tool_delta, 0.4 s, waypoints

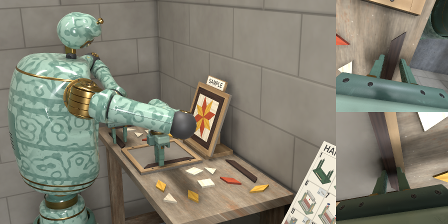R -55 683 1553, -1 100 -1, 39 0 -92, 24. L -242 694 1833, 0 100 0, -92 0 -39, 39. Base. Camera 1512, -1 30 96, 100 3 0

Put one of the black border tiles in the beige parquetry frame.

R500501500500500500515 L500500500500500500467 B500500500
